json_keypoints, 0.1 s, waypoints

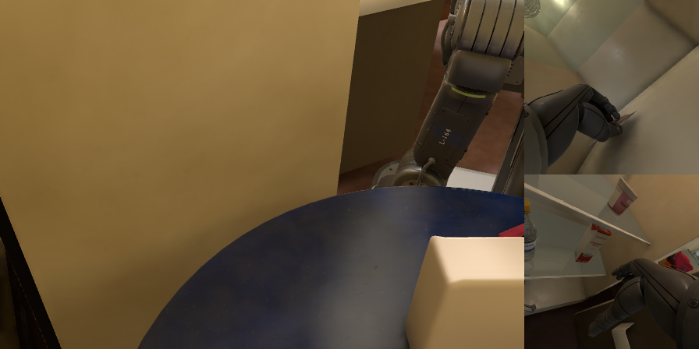R 408 45 826, 0 0 -100, 100 0 0, 81, tips 13 -10 103, 18 89 104, 3 90 105, -11 90 102, -24 88 86. L 479 312 271, 53 51 -67, -49 -47 -74, 9, tips 11 -25 104, 18 -44 105, 3 -48 105, -10 -46 101, -23 -42 92. Camera 140 1031 1157, 25 -73 -64, -94 -33 1
{"right": {"points": [408.4, 44.6, 945.5, 357.9, 44.6, 825.7, 458.5, 44.5, 825.4], "thumb": [12.5, -10.3, 103.3], "index": [17.7, 89.0, 104.3], "middle": [3.3, 89.6, 105.3], "ring": [-10.5, 89.9, 102.2], "little": [-23.7, 87.8, 85.8]}, "left": {"points": [415.7, 250.0, 351.5, 472.3, 304.8, 259.9, 486.3, 318.3, 281.2], "thumb": [11.2, -24.6, 104.4], "index": [17.9, -44.5, 104.8], "middle": [2.7, -47.6, 105.2], "ring": [-9.9, -46.1, 101.5], "little": [-23.4, -41.5, 91.8]}}

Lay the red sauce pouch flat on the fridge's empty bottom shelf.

{"right": {"points": [407.9, 45.0, 946.1, 357.5, 44.9, 826.2, 458.1, 44.8, 826.1]}, "left": {"points": [418.2, 252.7, 354.2, 474.1, 306.7, 262.2, 484.3, 316.5, 276.4], "thumb": [12.1, -27.6, 103.4], "index": [17.9, -43.5, 104.8], "middle": [2.7, -45.6, 104.2], "ring": [-9.8, -45.4, 101.3], "little": [-23.5, -41.5, 91.8]}}
